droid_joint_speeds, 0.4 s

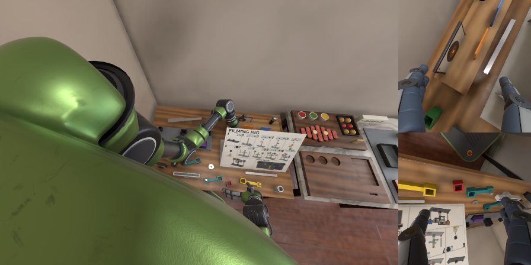R joints -36 -43 126 -26 -53 -83, 257 -86 134, 15 51 -85, -78 58 21, 126, tips 0 -75 146, 12 74 147, -12 74 147. L joints -3 13 75 37 -87 41, 612 112 108, 49 -14 -86, -60 -77 -21, 126, tips 0 75 145, 12 -74 147, -12 -74 147. Torso joints 757. Base. Camera 82 36 962, 35 26 -90, 58 -81 0

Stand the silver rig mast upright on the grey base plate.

[0.00, 0.00, 0.00, 0.00, 0.00, 0.00, 0.00, 0.000, 0.000, 0.000, 0.000, 0.000, 0.000, 0.000, 0.000, 0.000, -0.07, 0.10, -0.14, 0.02, 0.10, 0.73, 0.00, 0.000, 0.000, 0.000, 0.000, 0.000, 0.000, 0.000, 0.000, 0.000, 0.000, 0.000, 0.000, 0.000]
